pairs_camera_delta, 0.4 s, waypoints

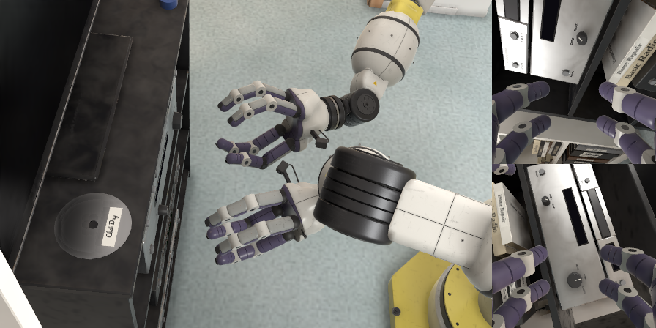R -33 -73 1422, -92 20 -35, 8 -77 -64, 79, tips 29 -52 235, 29 53 235, -29 53 235, -29 -53 235. L -51 156 1289, -93 33 -17, -5 35 94, 74, tips 30 50 235, 29 -50 234, -29 -50 235, -29 50 235. Camera 1181, 7 -58 -81

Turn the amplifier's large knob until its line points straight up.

R: position x=+3 y=+2 z=+0 rotation rx=-0.2 ry=-0.6 rz=+0.1 grip=+1 thumb thumb_x=+0 thumb_y=+0 thumb_z=+0 index index_x=+0 index_y=+1 index_z=+0 middle middle_x=+0 middle_y=+0 middle_z=+0 ring ring_x=+0 ring_y=+0 ring_z=+0 | L: position x=+0 y=+0 z=+0 rotation rx=+0.0 ry=+0.0 rz=-0.1 grip=+1 thumb thumb_x=+0 thumb_y=+0 thumb_z=+0 index index_x=+0 index_y=+0 index_z=+0 middle middle_x=+0 middle_y=+0 middle_z=+0 ring ring_x=+0 ring_y=+0 ring_z=+0
